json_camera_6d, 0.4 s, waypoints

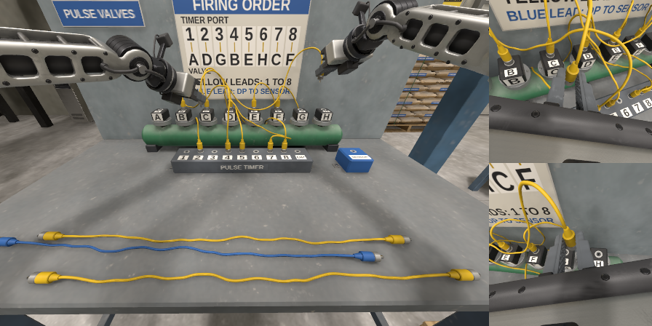R 244 -285 540, -18 -4 98, 97 -17 17, 16. L -137 -195 518, 37 0 93, 89 29 -36, 16. Base. Head 0 32. Camera 326, 0 -84 -54
{"right": {"position": [0.244, -0.285, 0.540], "rotation": [-0.162, -0.984, -0.073, 0.970, -0.173, 0.172], "gripper": 0.016}, "left": {"position": [-0.137, -0.195, 0.518], "rotation": [0.267, -0.957, -0.110, 0.888, 0.288, -0.357], "gripper": 0.016}, "base": [0.000, 0.000, 0.000], "head": [0.001, 0.565]}

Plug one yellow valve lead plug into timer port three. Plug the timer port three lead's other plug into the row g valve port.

{"right": {"position": [0.214, -0.260, 0.583], "rotation": [-0.083, -0.988, -0.128, 0.982, -0.103, 0.158], "gripper": 0.000}, "left": {"position": [-0.111, -0.116, 0.534], "rotation": [0.188, -0.971, -0.149, 0.907, 0.230, -0.353], "gripper": 0.000}, "base": [0.000, 0.000, 0.000], "head": [0.001, 0.565]}
